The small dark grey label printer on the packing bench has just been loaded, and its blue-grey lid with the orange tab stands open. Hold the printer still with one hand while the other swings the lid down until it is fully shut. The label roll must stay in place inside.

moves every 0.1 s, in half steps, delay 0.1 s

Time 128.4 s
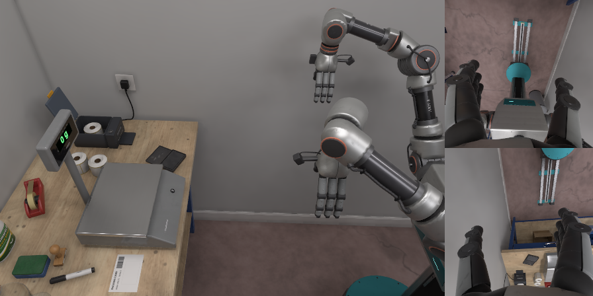C543 R590672514500600500497500400126t500425645i523574647m500574647r477574647e669642511 L565667388500600500503500600126t500576645i523426647m500426647r477426647e621650342

hold
R508500497498500501500 L498500501
R519502493496500501500e515512522 L494502500499498503500
R533504486494502500500e529516532 L489506500500496506500
R546506481491502499500 L485508501501496508500
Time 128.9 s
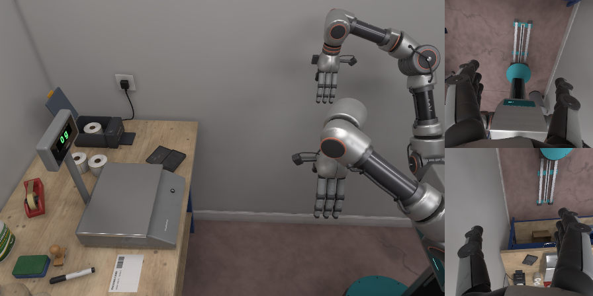C543 R593672513499600498496498400126t500425645i523574647m500574647r477574647e671643513 L563667388499600500502500600126t500576645i523426647m500426647r477426647e621650342

R562508471489502500500 L480508499500494511500
R576510464487502500500 L475510496500490513500
R583512459487502500500 L473512497501490515500e499500485
R582514457487504500500 L473512497499492515500e496500484
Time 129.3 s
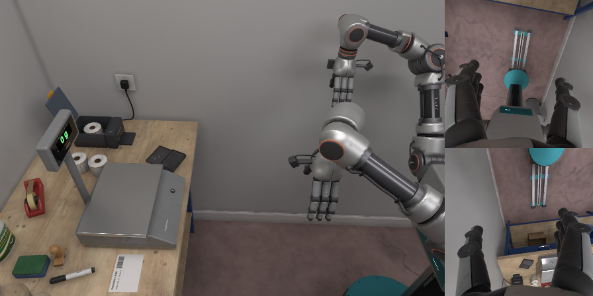C543 R608674506499600490495490401126t500425645i523574647m500574647r477574647e684645519 L558670387491600500496500600126t500576645i523426647m500426647r477426647e621649340

R579514454487504500500 L471512498499492515500e500498487
R580514452488504502500 L471514498501490515500e502494489
R576516451488504502500 L473512497500490513500e503498490
R568514454490502502500 L477510496500492511500e499500492
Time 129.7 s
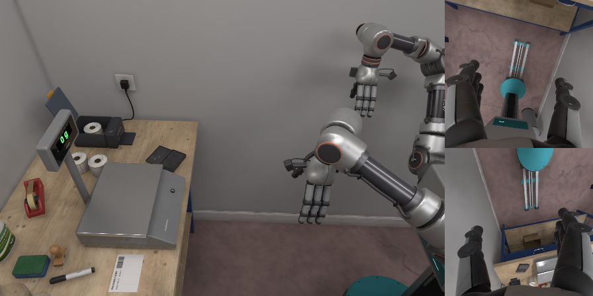C543 R626678496496598483492482402126t500425645i523574647m500574647r477574647e701652525 L552673387480598499489499599126t500576645i523426647m500426647r477426647e621649337

R556512460492502501500 L480510499500494511500e497502492
R545510466494504500500 L482508498499496509500e497502492
R537508474494502500500 L487506498500496506500e498502494
R529506479 L489504500500496506500
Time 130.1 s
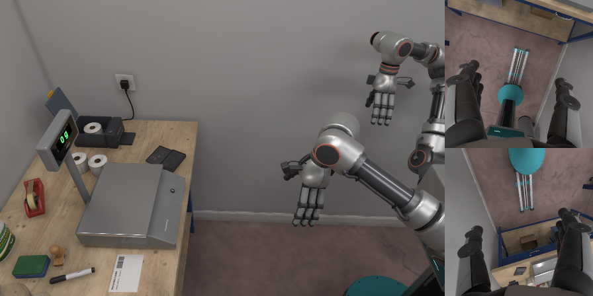C543 R638680487494597477490477403126t500425645i523574647m500574647r477574647e713659528 L547675386473596497485499599126t500576645i523426647m500426647r477426647e620650336

R519506487497502499500 L494502500
R512504491497502499500 L496502499
R507502495 L497502499501500502500
hold
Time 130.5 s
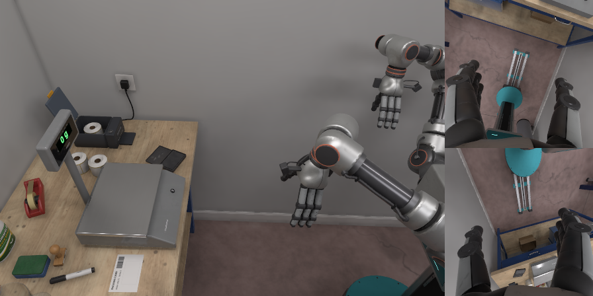C543 R641681484494597476489475404126t500425645i523574647m500574647r477574647e715660528 L546675386471596497484499599126t500576645i523426647m500426647r477426647e620650336

hold
hold
B504500497
B510500492
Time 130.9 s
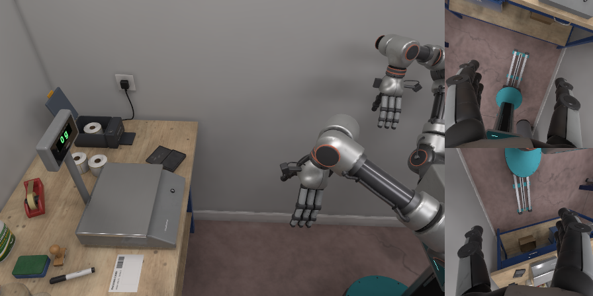C543 R642681484494597476489475404126t500425645i523574647m500574647r477574647e715660528 L546675386471596497484498599126t500576645i523426647m500426647r477426647e621649335

B517500487
B524500482
B530501477
B536501473
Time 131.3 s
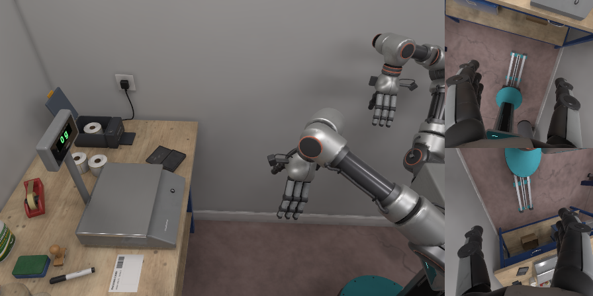C543 R638681488493597476485475404126t500425645i523574647m500574647r477574647e713660528 L538675394470595498489498599126t500576645i523426647m500426647r477426647e612649339

B542502469
B547504465
B552505461
B556507458
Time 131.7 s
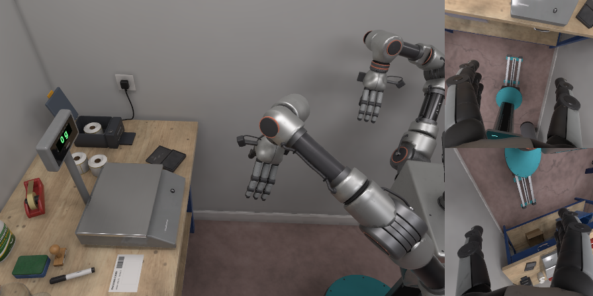C543 R628681494490597477475475406126t500425645i523574647m500574647r477574647e708660527 L519675410470596501499498600126t500576645i523426647m500426647r477426647e589649348

B560510455
B563513453
B566515451
B567518450
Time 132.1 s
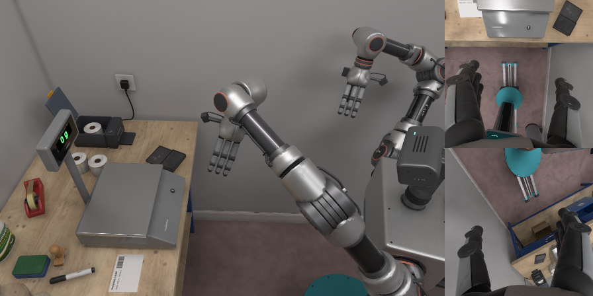C543 R615681500487597479462475411126t500425645i523574647m500574647r477574647e699660522 L495675433471596505513498599126t500576645i523426647m500426647r477426647e556649362

B567522450
B566524449
B565526449
B563528450
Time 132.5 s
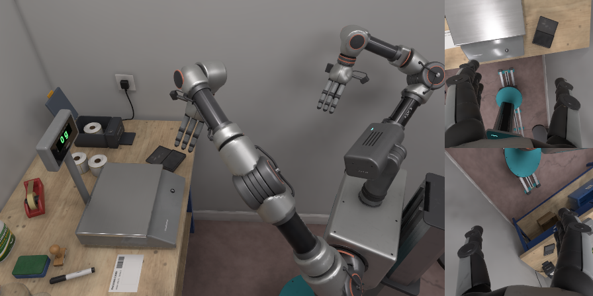C543 R600681506484597481449475418126t500425645i523574647m500574647r477574647e687660515 L471675458472596510528498596126t500576645i523426647m500426647r477426647e521650378

B560530452
B556531454
B551531456
B546530459
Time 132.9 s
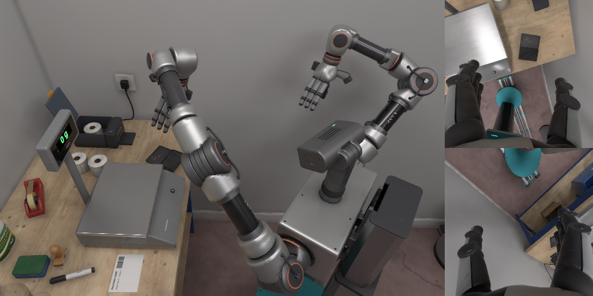C543 R586681508481597483437475426126t500425645i523574647m500574647r477574647e674660505 L452675480474596514542498591126t500576645i523426647m500426647r477426647e489650395

B542528462
B537527466
B531526470
B526522474
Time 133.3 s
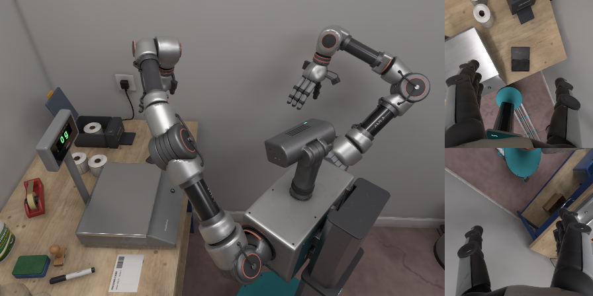C543 R577681509480597486429475434126t500425645i523574647m500574647r477574647e663660495 L441675496476596517552498585126t500576645i523426647m500426647r477426647e467650408

B522518478
B516515483
B511510488
B506505494
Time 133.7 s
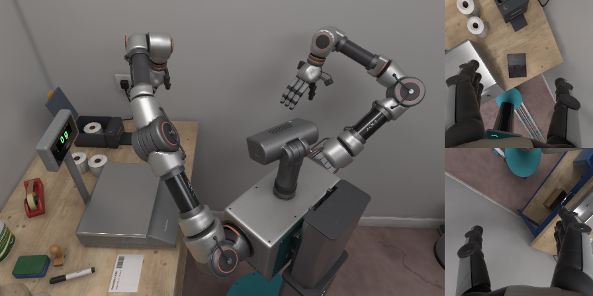C543 R572681508479597487425475438126t500425645i523574647m500574647r477574647e656660488 L436675504477596518557498582126t500576645i523426647m500426647r477426647e454649415

hold
hold
hold
hold
